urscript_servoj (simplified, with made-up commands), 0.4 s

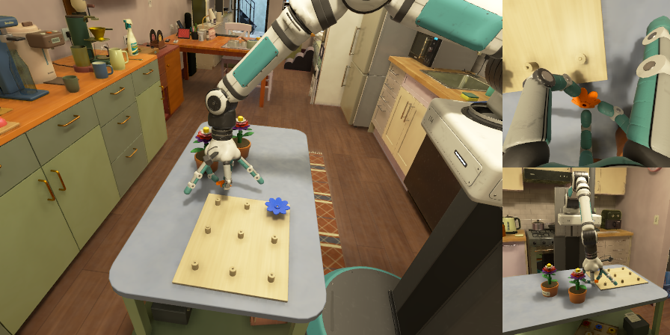R joints 2 65 75 13 46 46, 659 24 34, -7 17 -98, 53 -83 -18, 37, tips 0 -27 132, 110 -36 131, 16 22 133, -15 21 132, -111 -36 131. Torso joints 752. Base. Camera 449 639 546, 17 -81 -57, -97 -24 6
servoj([0.0308, 1.1372, 1.3035, 0.2352, 0.8037, 0.7977])
rq_move(195)
set_thumb([0.000, -0.027, 0.132])
set_index([0.110, -0.036, 0.131])
set_middle([0.016, 0.022, 0.133])
set_ring([-0.015, 0.021, 0.132])
set_little([-0.111, -0.036, 0.131])
set_torso([0.752])
set_base([0.000, 0.000, 0.0000])

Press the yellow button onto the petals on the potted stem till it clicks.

servoj([0.0766, 1.0945, 1.3853, 0.4553, 0.8074, 0.7510])
rq_move(197)
set_thumb([0.000, -0.026, 0.132])
set_index([0.111, -0.036, 0.131])
set_middle([0.015, 0.021, 0.132])
set_ring([-0.015, 0.020, 0.132])
set_little([-0.110, -0.036, 0.131])
